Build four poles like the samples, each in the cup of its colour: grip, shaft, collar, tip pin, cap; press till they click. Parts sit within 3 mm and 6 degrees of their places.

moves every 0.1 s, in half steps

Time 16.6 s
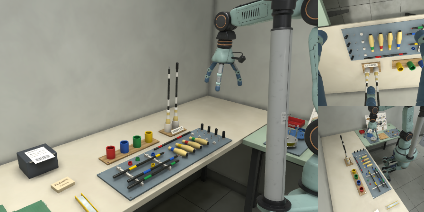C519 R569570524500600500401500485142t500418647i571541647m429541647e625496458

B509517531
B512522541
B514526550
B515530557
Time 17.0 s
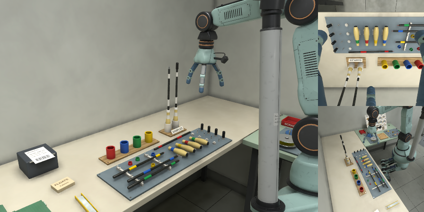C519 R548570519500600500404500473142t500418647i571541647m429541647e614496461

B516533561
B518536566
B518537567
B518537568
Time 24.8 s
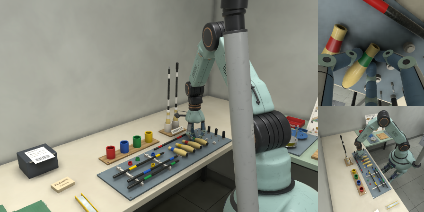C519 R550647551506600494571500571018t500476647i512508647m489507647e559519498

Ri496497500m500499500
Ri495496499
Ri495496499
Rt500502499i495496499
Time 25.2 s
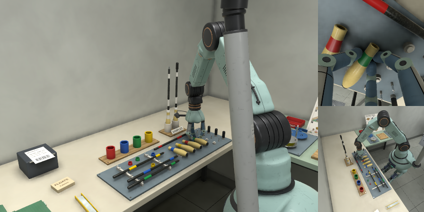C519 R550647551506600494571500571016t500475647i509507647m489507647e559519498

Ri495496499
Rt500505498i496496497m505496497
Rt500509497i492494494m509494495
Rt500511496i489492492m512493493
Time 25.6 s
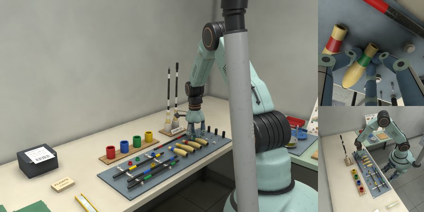C519 R550647551506600494571500571013t500475647i506506647m491506646e559519498

Rt500511496i491492494m509494495
Rt500511496
Rm507494496
Ri492492494
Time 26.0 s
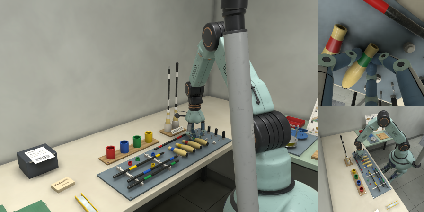C519 R550647551506600494571500571011t500476647i505505646m493505646e559519498

hold
R500496500t500513495i491491493m509493494
R500478500t500515494i488489491m512491492
R497460498502500501500
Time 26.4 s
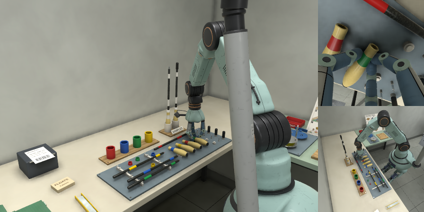C519 R550645551506600494571500571011t500476647i505505646m493505646e559518497

R480452494514496505500
R460450492526492508500
R431444487542490517500
R410442482554488524500
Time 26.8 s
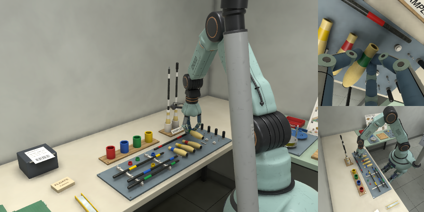C519 R541634550499599513567491573010t500476647i505505646m493505645e560509484

R403448480557490534500
R401454481557494541500
R403458480553498546500t500516493i489488491m511491492
R403460475548496550500
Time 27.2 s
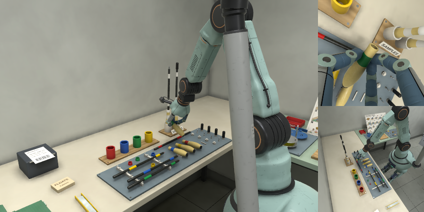C519 R522624548477584548568478570010t500476647i505505646m493505645e560501470

R401462471542492553500
R409466474539490553500
R416468474536488554500
R419470474533488554500
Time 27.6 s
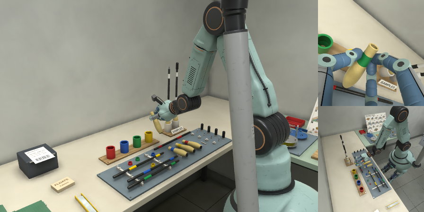C519 R501615542447551568571483568010t500476647i505505646m493505645e554505472

R423476474530486552500i490488491m510490493
R432486475529486546500
R448500481523488537500
R466514486515492527500
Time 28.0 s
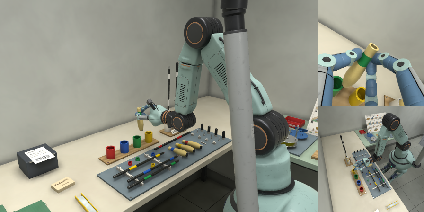C519 R484609537428510569569494573010t500476647i505505646m493505645e540517482

R483528493510496517500
R494534498
R499522502
R500508500500498500500
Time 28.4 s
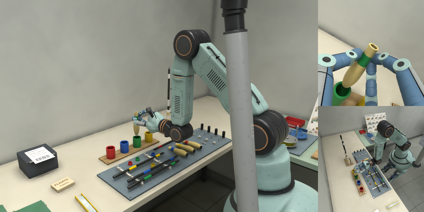C519 R481614536427502568568495573010t500476647i505505646m493505645e533526488

hold
hold
Ri491488492m509490493
hold
R502500501
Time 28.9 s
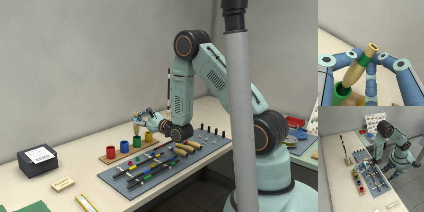C519 R481614536426502567567495574010t500476647i505505646m493505645e533526488

hold
hold
hold
R500516500498500499500
R502532501497500498500m508491494
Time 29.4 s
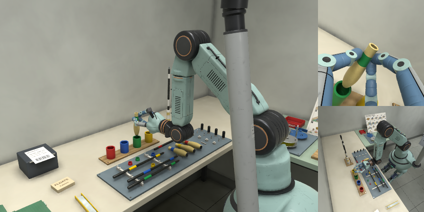C519 R481616536426503567567496574010t500476647i505504646m493504645e533527489

R502540501
R500544500t501517492i492488493
R500544500
R500542500
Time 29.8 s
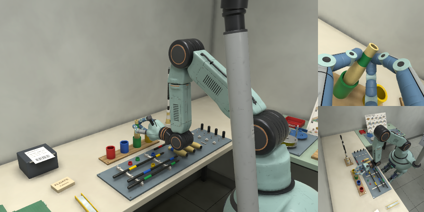C519 R481624536426504567567496574010t500476647i505505646m493505645e528536493

R500530500
R501518498
hold
R500502500
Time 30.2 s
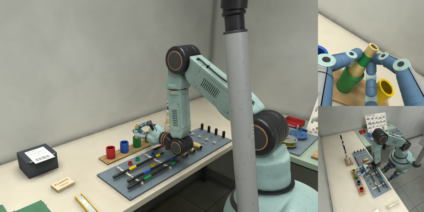C519 R482629536426504567567496574010t500476647i505505646m493505645e526540495

hold
hold
Rt500513495i493492495m506493496
R501498498t500504499i498497499m502498499
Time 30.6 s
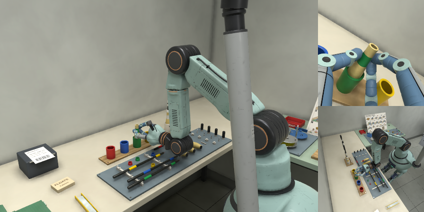C519 R482629536426504567567496574011t500476647i505505646m493505646e526540495

Rt500499500i501500500m499500500
R505498496t500497500i503501500m497501500
R515494486t500495499i504502499m496502499
R525488478498500499500t500484499i524513499m478512500
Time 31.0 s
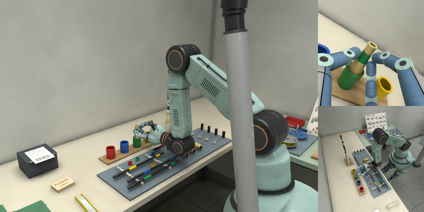C519 R484629533426504567567496574018t500471647i508506646m490506645e527539495

R530486481496502495500t500483499i526514500m477513500
R531488490492504490500t500491500i521511501m481511501
R531494504486504481500t500502500
R531500514479506474500
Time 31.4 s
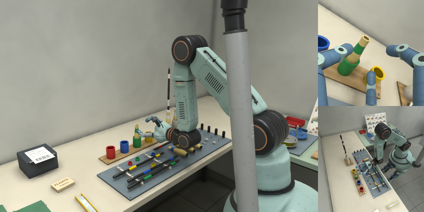C519 R491627533429517568568495573058t500461646i531519647m469518646e532531492

R536506522473508465500i501500500
R544508525470510458500
R549508524469510457500
R554508520466510457500
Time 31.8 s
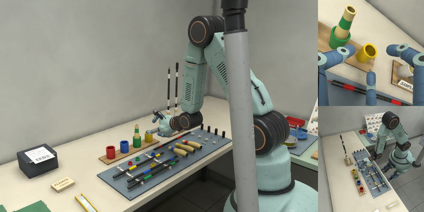C519 R501630537444551565571490570058t500463646i532519647m468519646e545514483

R560508519464510456500
R562506516464510456500
R565504515463508455500
R566504513460506456500
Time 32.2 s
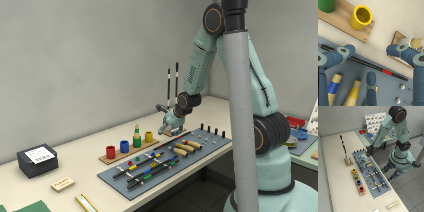C519 R515631540469581550572486568058t500463646i532519647m468519646e556505474

R567504512456506458500
R570504511454506461500
R574506512450506463500
R571506510448504467500
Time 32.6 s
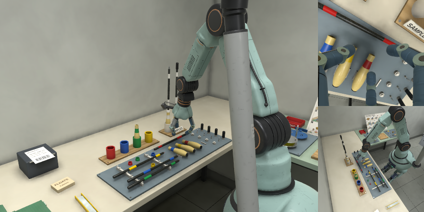C519 R531632541494598518571491570058t500463646i532519647m468519646e558505476

R560510507453504473500
R547516505463504480500
R531526504475502488500
R515530503487500494500
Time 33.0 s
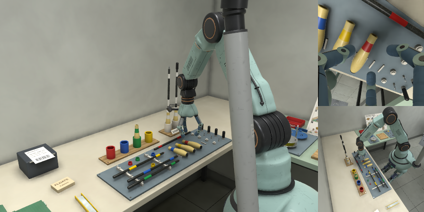C519 R541636542506600494572500570058t500463646i532519647m468519646e557511487

R504520501495500497500
R501508498
hold
hold
R500512500t500505500i496497500m504497500
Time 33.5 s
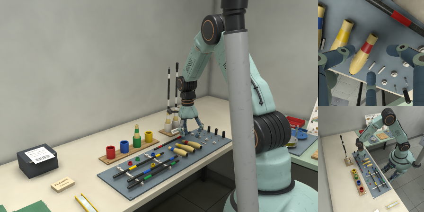C519 R541638541508599493572500570058t500463646i532519647m468519646e556513489

R498526499502500501500
R498532499t500505500i496497500
R500530500t500505500i496498500m504498500
R500526500t500505500i496498500m504498500
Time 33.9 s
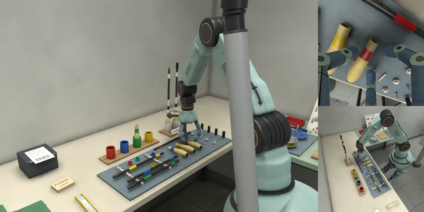C519 R541644541507600493571500570047t500469646i528516647m472516646e555516492

R500520500t500504499i495497499m505497499
R500512500t500512496i484491494m516491494
Rt500503499i495497499m504497499
Rt500509497i490494496m510494496
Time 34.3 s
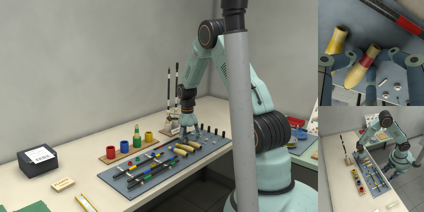C519 R541647541507600493571500570025t500477644i517510644m483511644e554517494

Rt500494502i508504503m492504503
Rt500494503i507504503m491504504
Rt500492503i509505504m489505504
Rt500498501i503502502m497501501
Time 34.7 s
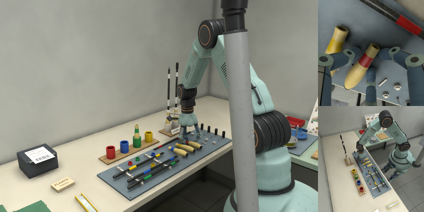C519 R541647541507600493571500570038t500472647i521512646m475514647e554517493

Rt500506499i498499501m505497499
Rt500507499
Ri497498501
Rt500505500i496498500m505498500
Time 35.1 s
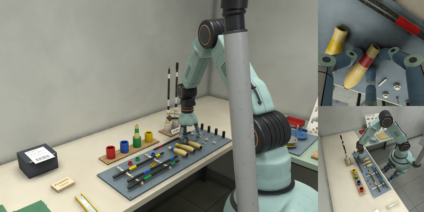C519 R541647541507600494571499570030t500477646i519511646m479512647e554517493

Rt500504500i496498500m504498500
Rt500499500i496498500m504498500
Ri496497500m504497500
Ri496497500m505497500
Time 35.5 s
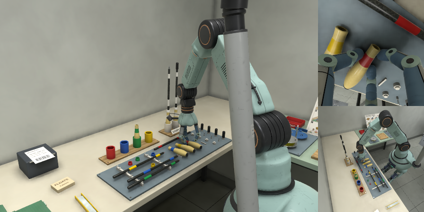C519 R541647541507600494571499570025t500477647i516510647m483511647e554517493

Ri496497500m505497500
Ri496497500m505496499
Ri496497500m505496499
Ri501500500m505496499
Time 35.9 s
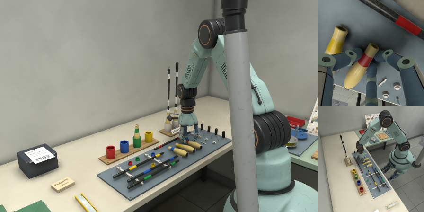C519 R541647541507600494571499570019t500475647i512507647m488508647e554517493

Rm504496500
Rm504496500
Rm505496500
Rm506495499
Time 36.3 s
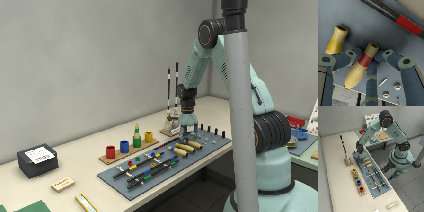C519 R541647541507600493571500570017t500475647i512507646m491507648e554517493

Rt500503499i498499499m504496497
Rt500506498i494496497m507494495
Rt500510497i490494495m510492492
Rt500510496i491495495m510492493
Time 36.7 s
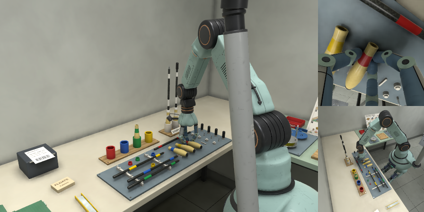C519 R541647541507600493571500570013t500475647i509505645m495506646e554517494

Rt500510496
Rt500510496i494496497m508492494
Rm507491494
hold
hold
